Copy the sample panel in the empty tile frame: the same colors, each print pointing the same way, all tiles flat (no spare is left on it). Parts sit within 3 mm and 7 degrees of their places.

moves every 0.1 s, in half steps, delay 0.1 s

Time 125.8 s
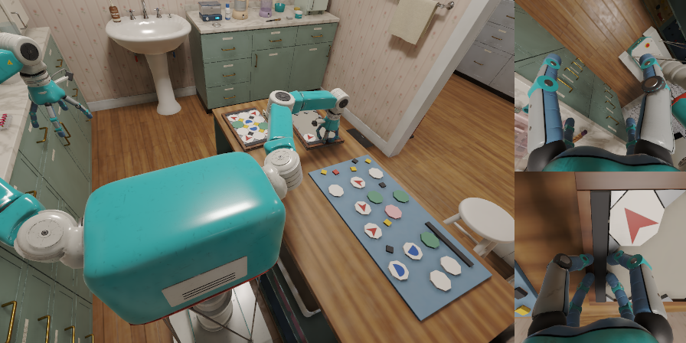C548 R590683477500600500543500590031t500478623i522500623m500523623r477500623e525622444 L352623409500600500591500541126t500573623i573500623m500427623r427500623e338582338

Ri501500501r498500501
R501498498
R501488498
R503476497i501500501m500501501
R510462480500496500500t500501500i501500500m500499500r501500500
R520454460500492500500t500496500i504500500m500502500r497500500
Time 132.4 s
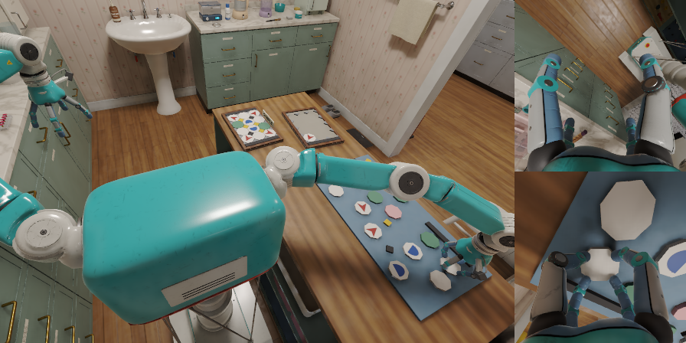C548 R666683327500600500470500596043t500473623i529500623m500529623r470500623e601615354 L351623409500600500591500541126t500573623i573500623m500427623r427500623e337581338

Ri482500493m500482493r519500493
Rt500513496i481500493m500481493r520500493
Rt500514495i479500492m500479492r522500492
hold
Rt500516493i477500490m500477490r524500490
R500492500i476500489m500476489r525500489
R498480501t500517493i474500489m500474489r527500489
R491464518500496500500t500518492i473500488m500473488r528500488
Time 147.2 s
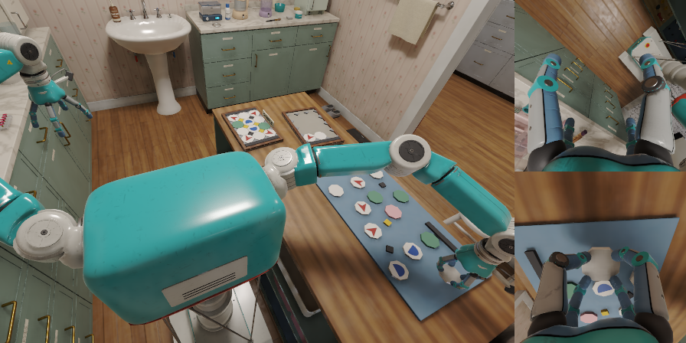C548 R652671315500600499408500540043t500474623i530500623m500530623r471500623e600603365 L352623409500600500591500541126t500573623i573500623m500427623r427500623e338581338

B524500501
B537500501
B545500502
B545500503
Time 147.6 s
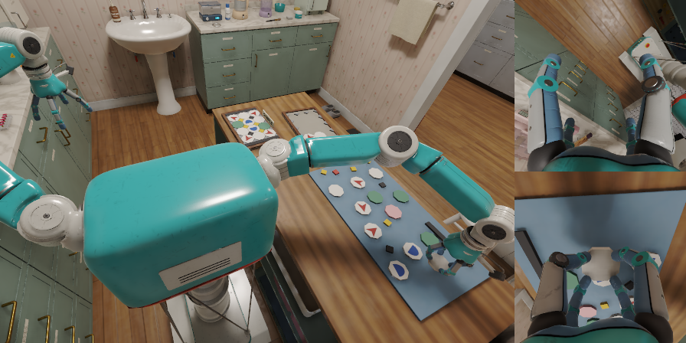C548 R647671327500600499408500540043t500474623i530500623m500530623r471500623e596603374 L346623420500600500591500541126t500573623i573500623m500427623r427500623e333581347

B539500503
B527500503
hold
hold
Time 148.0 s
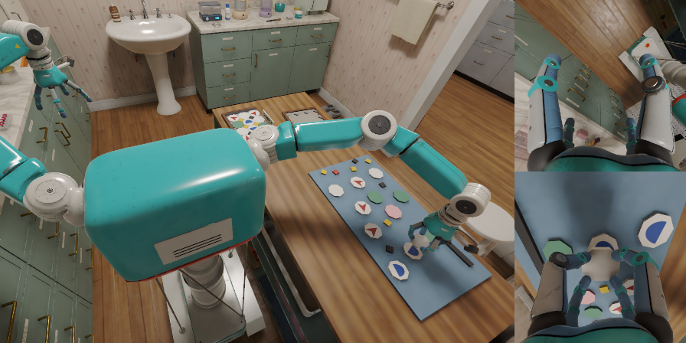C548 R641671341500600499408501539043t500474623i530500623m500530623r471500623e589603389 L340623433501600499591500542126t500573623i573500623m500427623r427500623e327581361

R502500494
hold
hold
hold
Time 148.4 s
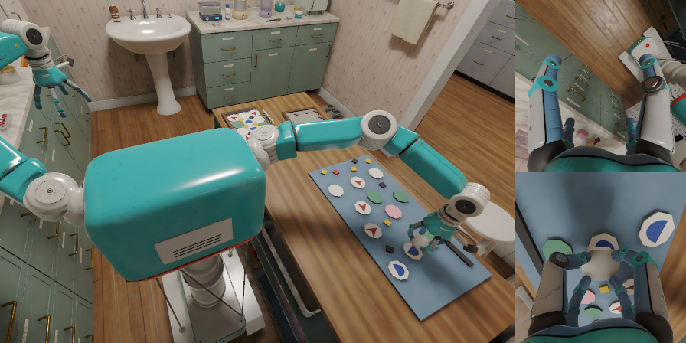C548 R641671341500600499408501539043t500474623i530500623m500530623r471500623e589603390 L340623432500600499591500542126t500573623i573500623m500427623r427500623e326581362

hold
hold
hold
hold
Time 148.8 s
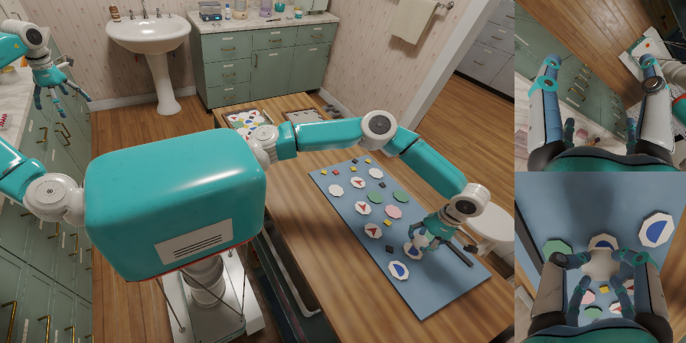C548 R641671341500600499408500539043t500474623i530500623m500530623r471500623e589603390 L340623432500600500591500542126t500573623i573500623m500427623r427500623e326581362

R491496516
R480494538
R471494562
R462498579
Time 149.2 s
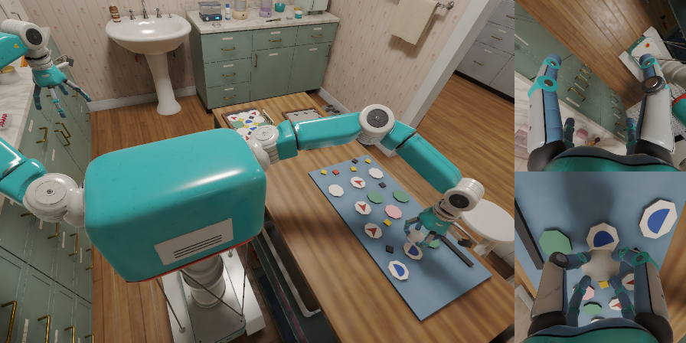C548 R638671347500600499408501539043t500474623i530500623m500530623r471500623e588602396 L340623432500600500591500542126t500573623i573500623m500427623r427500623e326581361

R458498588
R454498591
R454498593502502501500
R454498593
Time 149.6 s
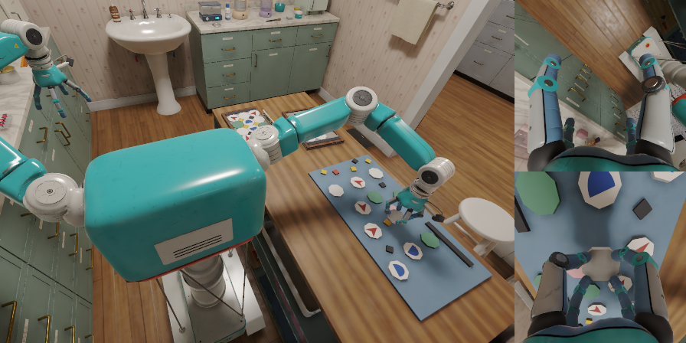C548 R629671366501600499408501540043t500474623i530500623m500530623r471500623e583601418 L340623432500600500591500542126t500573623i573500623m500427623r427500623e326581361

R454498591
R456498591
R456498593e439512580
R454498593
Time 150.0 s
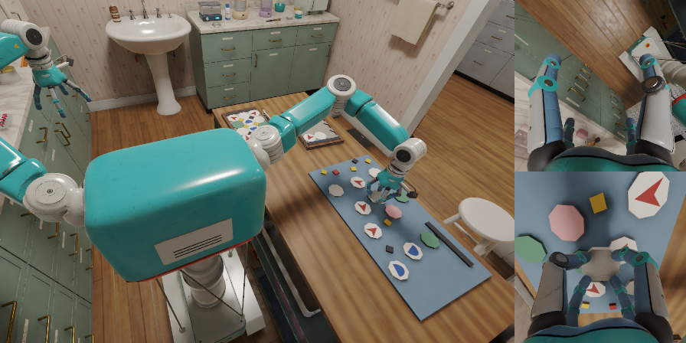C548 R619671387500600500408501540043t500474623i530500623m500530623r471500623e572602438 L340623432500600500591500542126t500573623i573500623m500427623r427500623e326581361

R454498591
R454498591
R454498591
R456498591
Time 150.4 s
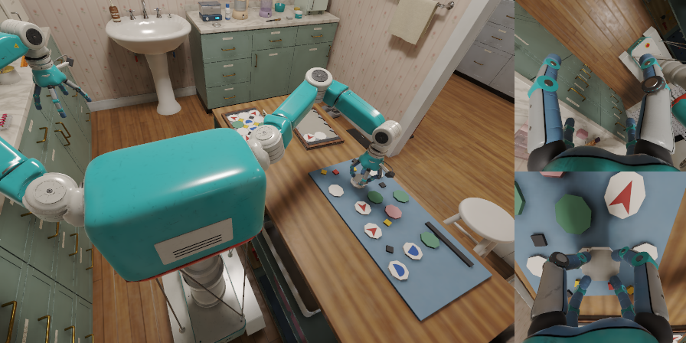C548 R609671408500600500408500540043t500474623i530500623m500530623r471500623e556604453 L340623432500600500591500542126t500573623i573500623m500427623r427500623e326581361

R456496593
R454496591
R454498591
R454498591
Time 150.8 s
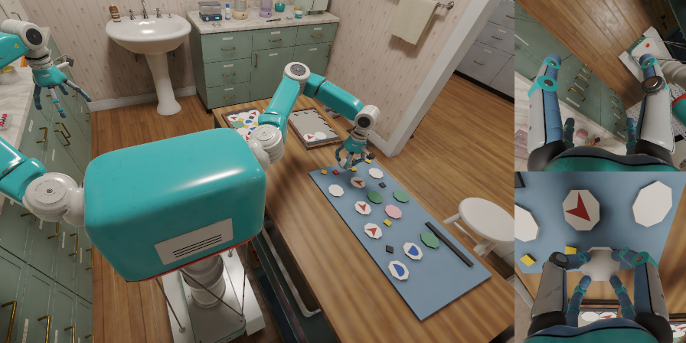C548 R599671429500600500408500540043t500474623i530500623m500530623r471500623e538604462 L340623432500600500591500542126t500573623i573500623m500427623r427500623e326581361

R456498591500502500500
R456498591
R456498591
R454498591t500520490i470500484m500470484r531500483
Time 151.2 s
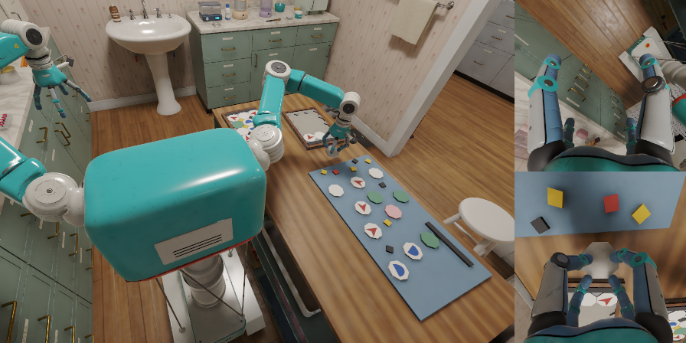C548 R589671450500600499409500541013t500487617i513500616m500513617r487500617e521605467 L340623432500600500591500542126t500573623i573500623m500427623r427500623e326581361

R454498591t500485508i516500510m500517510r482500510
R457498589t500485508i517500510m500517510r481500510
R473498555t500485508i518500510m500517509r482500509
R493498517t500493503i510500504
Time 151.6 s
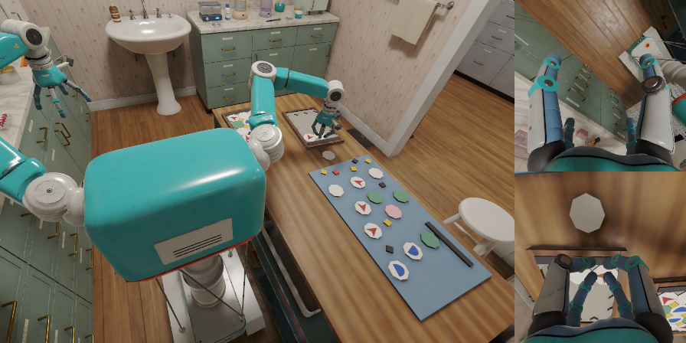C548 R579671470500600499409500541025t500480621i518500621m500519621r481500621e508607467 L340623432500600500591500542126t500573623i573500623m500427623r427500623e326581361

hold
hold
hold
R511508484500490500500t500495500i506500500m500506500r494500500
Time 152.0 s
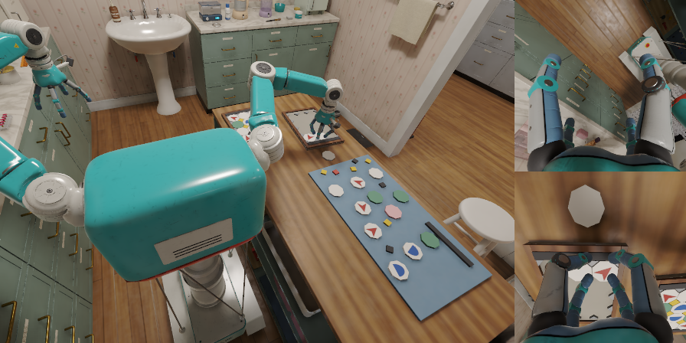C548 R579671470500600500409500541035t500475623i524500623m500524623r476500623e507607467 L340623432500600500591500542126t500573623i573500623m500427623r427500623e326581361

R525520466500478500500t500486500i514500500m500514500r486500500
R540532449500470500500t500486500i515500500m500515500r485500500
R547538441500466500500m500511500
R541532447500468500500
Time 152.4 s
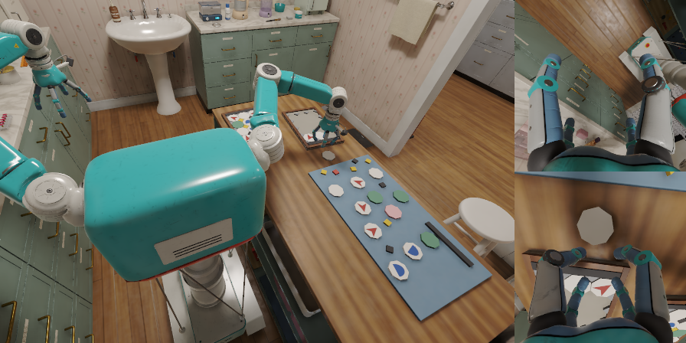C548 R585676462500600500403500524060t500463623i536500623m500536624r464500623e512609468 L340623432500600500591500542126t500573623i573500623m500427623r427500623e326581361

R529522458500472500500t500498500
R518514474500478500500
R510508486500488500500
R506502493
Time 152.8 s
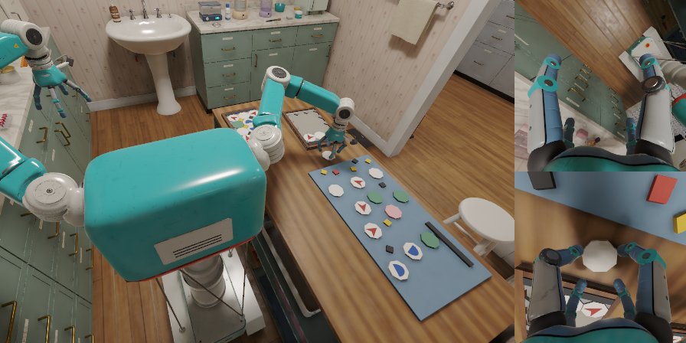C548 R591681454500600500400500506065t500460623i540500623m500539623r460500623e521611467 L340623432500600500591500542126t500573623i573500623m500427623r427500623e326581361

hold
hold
hold
R500498500502498501500
hold
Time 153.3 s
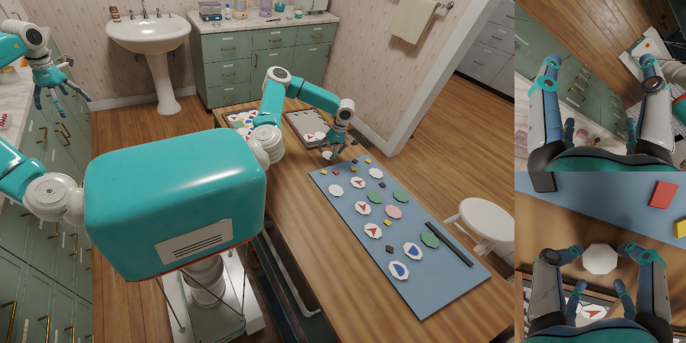C548 R591682454500600500400500505066t500460623i540500623m500539623r460500623e522611467 L340623432500600500591500542126t500573623i573500623m500427623r427500623e326581361

R501496498500500500500
hold
R501498498
R501506498
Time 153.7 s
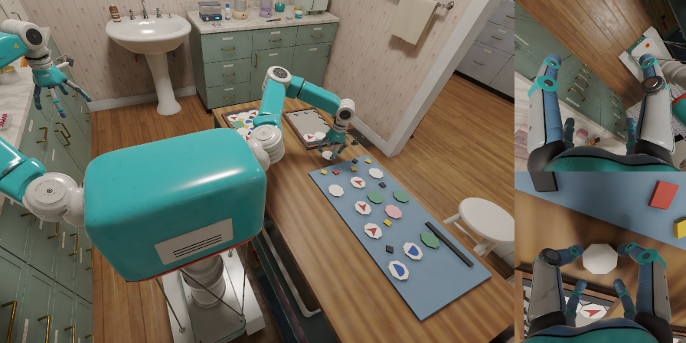C548 R591682454500600500400500504066t500460623i540500623m500539623r460500623e522611467 L340623432500600500591500542126t500573623i573500623m500427623r427500623e326581361

R501512498
R500516500
R500516500
R501512498
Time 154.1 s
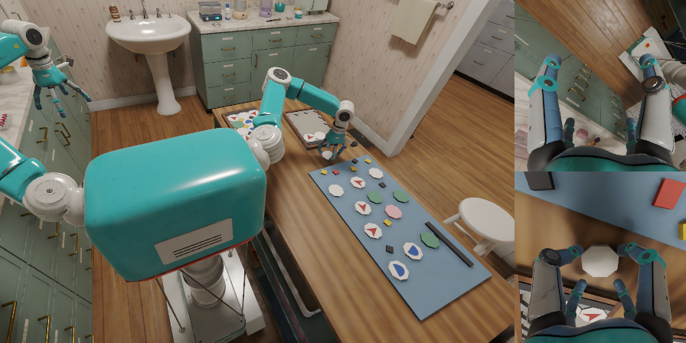C548 R591684454500600500400500504066t500460623i540500623m500539623r460500623e522612468 L340623432500600500591500542126t500573623i573500623m500427623r427500623e326581361

R501506498
R501502498
hold
hold
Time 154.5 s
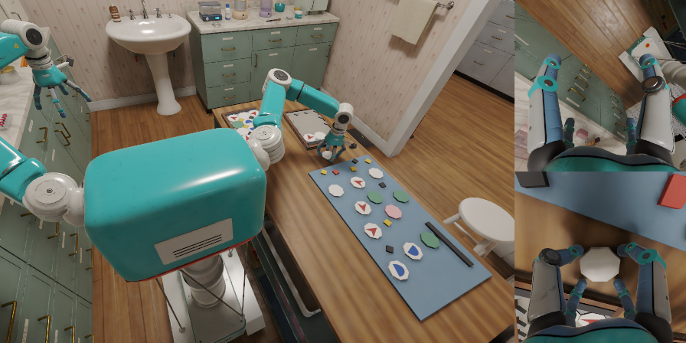C548 R591686454500600500400500504066t500460623i540500623m500539623r460500623e522614468 L340623432500600500591500542126t500573623i573500623m500427623r427500623e326581361

Rt500505500i496500500m500496500r504500500
Rt500512500i488500500m500488500r512500500
Rt500513500m500488500
Rt500508500i488500500m500488500r512500500
Rt500505498i495500498m500493497r505500498
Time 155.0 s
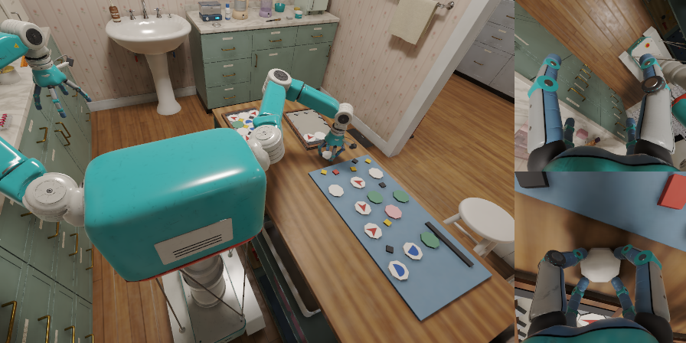C548 R591686454500600500400500504052t500468624i533500623m500533624r467500623e522614468 L340623432500600500591500542126t500573623i573500623m500427623r427500623e326581361

Rt500506497i494500497m500490496r507500497
Rt500509497i490500497m500488496r511500497
Rt500508498i489500497m500488497r512500497
Rt500509498i487500497m500486497r513500497
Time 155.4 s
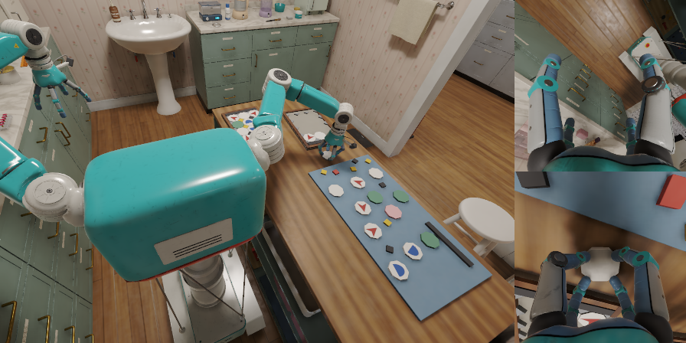C548 R591686454500600500400500504044t500473622i529500623m500530623r470500623e522613468 L340623432500600500591500542126t500573623i573500623m500427623r427500623e326581361

Ri486500496m500485496r514500496
Rt500510497i485500495m500483495r516500495
Rt500511496i483500494m500482494r517500494
Rt500512495i482500493m500481493r518500493
Rt500513495i481500493m500479492r520500493
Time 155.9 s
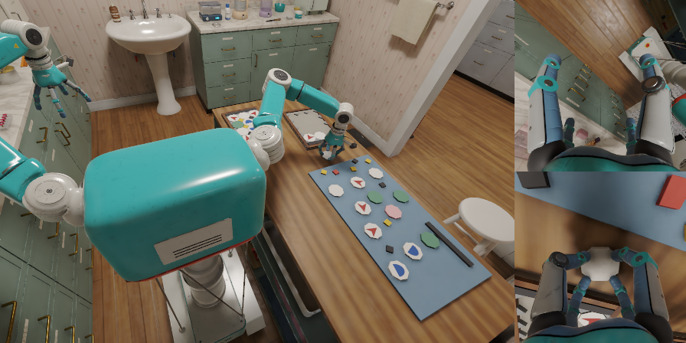C548 R591686454500600500400500504043t500473623i529500623m500530623r470500623e522613468 L340623432500600500591500542126t500573623i573500623m500427623r427500623e326581361

Rt500514494i479500492m500478491r521500492
R500500500t500515494i478500491m500477491r522500491
R500490500t500516493i477500490m500476489r524500490
R499478502500502500500t500517493i476500490m500474489r525500490
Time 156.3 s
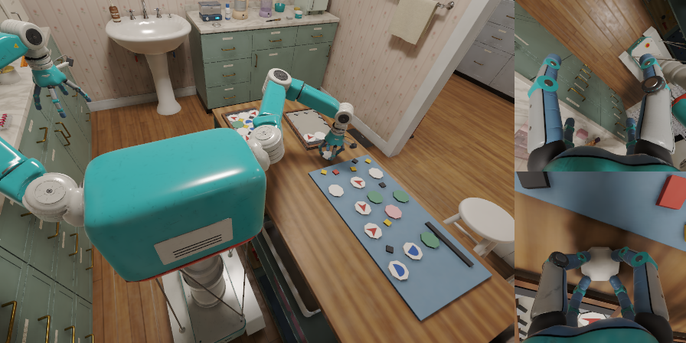C548 R591686454500600500400500504043t500473623i529500623m500530623r470500623e522613468 L340623432500600500591500542126t500573623i573500623m500427623r427500623e326581361

R492462512500506500500t500518493i474500489m500473488r526500489
R481454528500510500500t500519492i473500488m500472487r527500488
R471456548500514500500t500520491i472500487m500471486r528500487
R463460562498516499500i471500486m500470486r530500486
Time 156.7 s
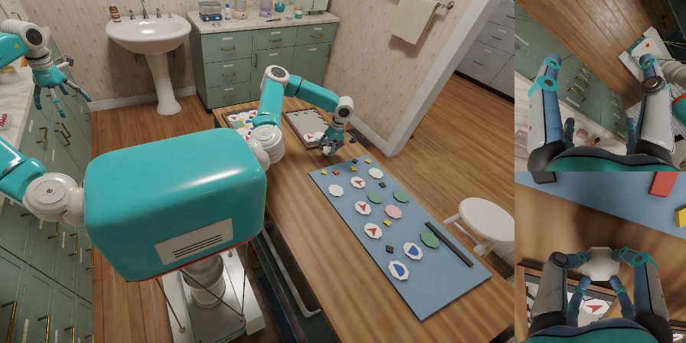C548 R589679457500600500400500509043t500473623i529500623m500530623r470500623e519610468 L340623432500600500591500542126t500573623i573500623m500427623r427500623e326581361

R458464571500516500500t500521490i470500485m500469484r531500485
R453470574500518500500t500522489i469500484m500468483r532500484
R455480576500518500500t500523489i468500483m500466482r533500483
R455494574500516500500
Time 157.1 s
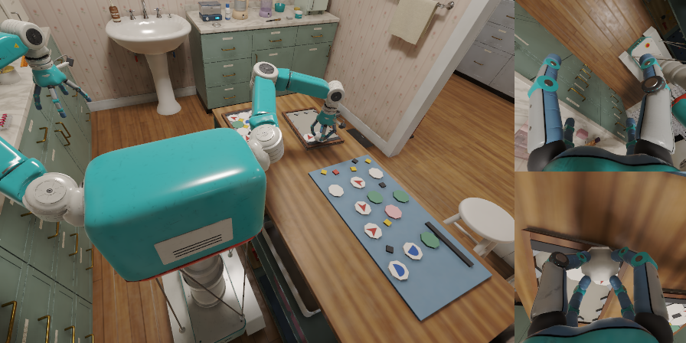C548 R580672473500600499402500521043t500473623i529500623m500530623r470500623e508608467 L340623432500600500591500542126t500573623i573500623m500427623r427500623e326581361

R459512569500516500500
R461526562500518500500
R469528549502516501500
R479522537502514501500
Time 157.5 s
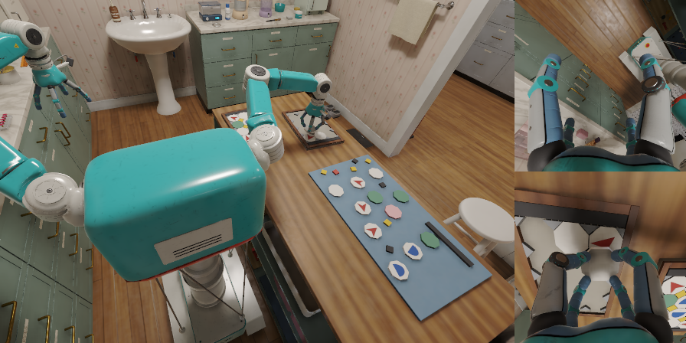C548 R571674488500600499406501534043t500473623i529500623m500530623r470500623e502612467 L340623432500600500591500542126t500573623i573500623m500427623r427500623e326581361

R487514521500510500500
R492506512500506500500
R496500505502502501500
hold
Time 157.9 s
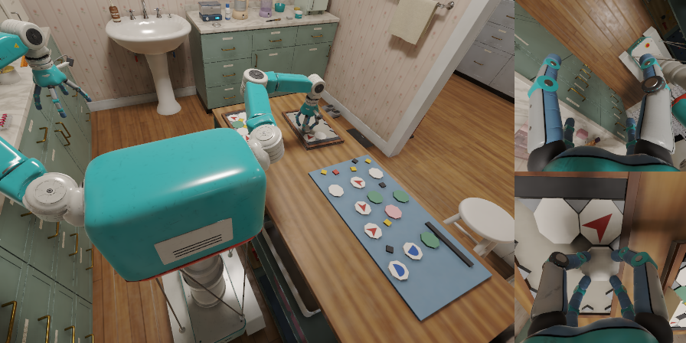C548 R567678495500600499409501541043t500473623i529500623m500530623r470500623e500615467 L340623432500600500591500542126t500573623i573500623m500427623r427500623e326581361

hold
hold
hold
hold
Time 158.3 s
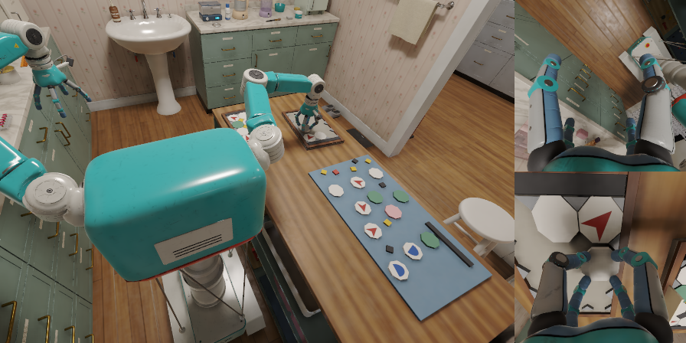C548 R567678495500600500409500541043t500473623i529500623m500530623r470500623e500615467 L340623432500600500591500542126t500573623i573500623m500427623r427500623e326581361

hold
hold
hold
R503496497
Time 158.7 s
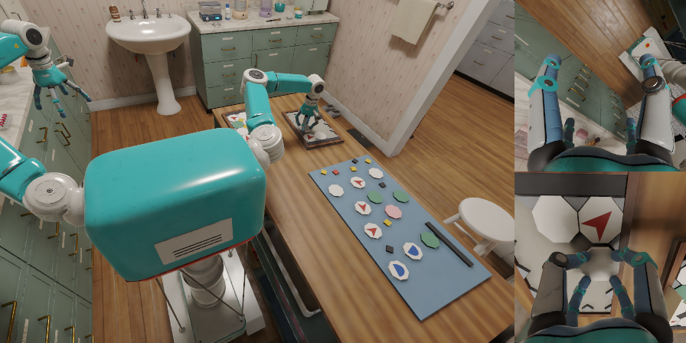C548 R567678495500600500409500541043t500473623i529500623m500530623r470500623e500614467 L340623432500600500591500542126t500573623i573500623m500427623r427500623e326581361

hold
hold
hold
R501500498
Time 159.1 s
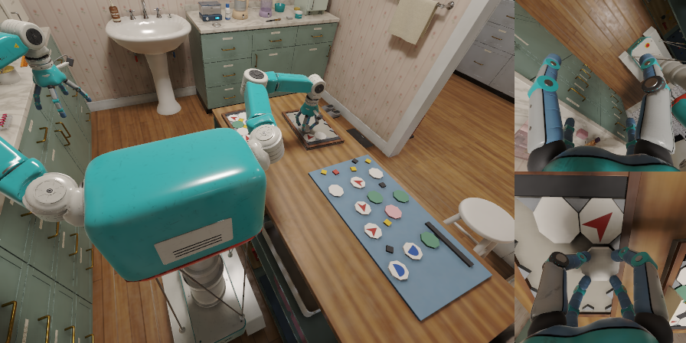C548 R567678495500600500409500541043t500473623i529500623m500530623r470500623e501614467 L340623432500600500591500542126t500573623i573500623m500427623r427500623e326581361

R501506498500502500500
R502508499
R502508501
R501506498
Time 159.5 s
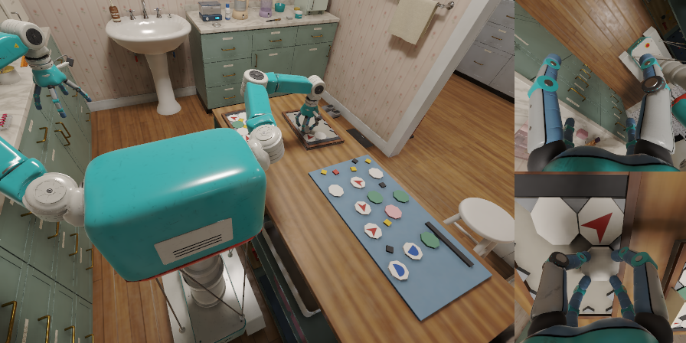C548 R568680495500600500409500542043t500473623i529500623m500530623r470500623e501615468 L340623432500600500591500542126t500573623i573500623m500427623r427500623e326581361

R501506498
R501508498
R501506498
R499504498
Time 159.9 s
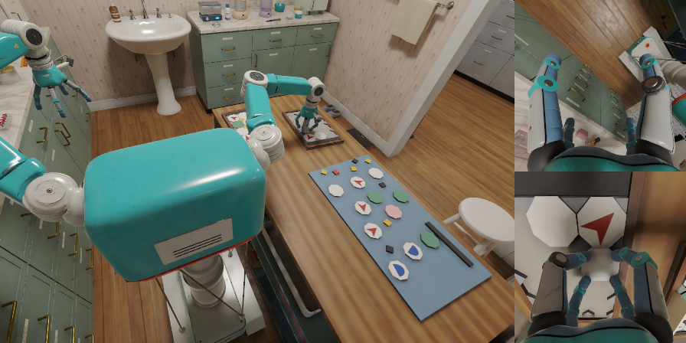C548 R568682495500600500409500542043t500473623i529500623m500530623r470500623e501617468 L340623432500600500591500542126t500573623i573500623m500427623r427500623e326581361

hold
hold
hold
Rt500521490i470500485m500469484r530500485
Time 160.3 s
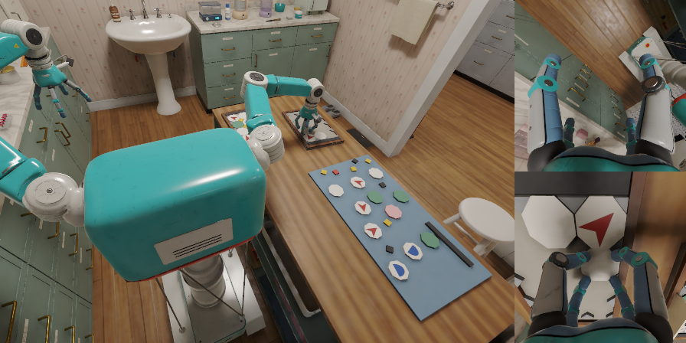C548 R567683495500600500409500542043t500473623i529500623m500530623r470500623e501617468 L340623432500600500591500542126t500573623i573500623m500427623r427500623e326581361

Rt500510496i483500493m500482493r518500493
Rt500498500i498500499m500498499r502500499
Rt500493500i504500500m500504500r496500500
R501498498t500492500i505500500m500505500
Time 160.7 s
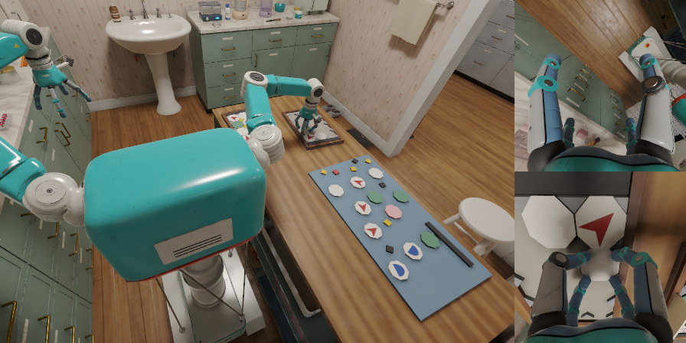C548 R567683495500600500409500542043t500473623i529500623m500530623r470500623e501617468 L340623432500600500591500542126t500573623i573500623m500427623r427500623e326581361

Rt500494500i506500500r495500500
Rt500498500i503500500m500503500r498500500
Ri501500500m500501500
hold
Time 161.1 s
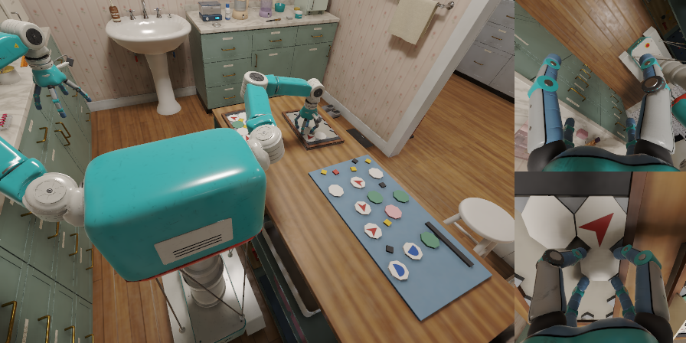C548 R567683495500600500409500542055t500466623i534500623m500534623r466500623e501617468 L340623432500600500591500542126t500573623i573500623m500427623r427500623e326581361

hold
R501486498
R503472497
R509460482500498500500
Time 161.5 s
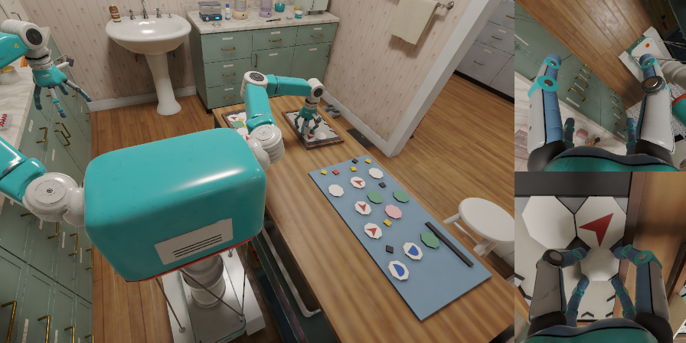C548 R567682494500600500409500542055t500466623i534500623m500534623r466500623e501617468 L340623432500600500591500542126t500573623i573500623m500427623r427500623e326581361

R518458459500496500500t500496500i504500500m500504500r495500500
R529464438500494500500t500494500i506500500m500506500r494500500
R538474421500494500500t500495500
R543484411500494500500
